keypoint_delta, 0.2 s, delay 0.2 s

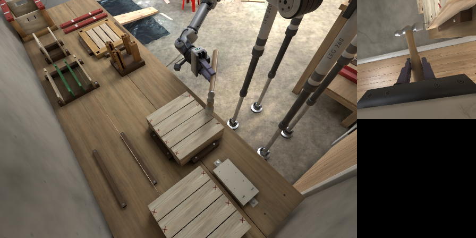R 88 564 555, 47 0 -88, -1 100 -1, 28. Base. Camera 686, -6 84 54, 100 7 0

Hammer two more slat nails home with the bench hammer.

R510443505501492506499435499 B500500500
